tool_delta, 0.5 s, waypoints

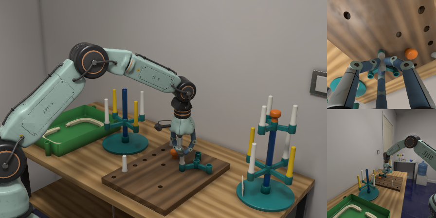R 80 717 1340, 3 100 5, 27 -6 96, 8, tips 0 -11 145, 12 7 145, -11 6 145. Base. Camera 821, 1 38 93, 100 -2 0

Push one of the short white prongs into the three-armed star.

R499500502500500500511t500523485i470483476m529483476 B500500500
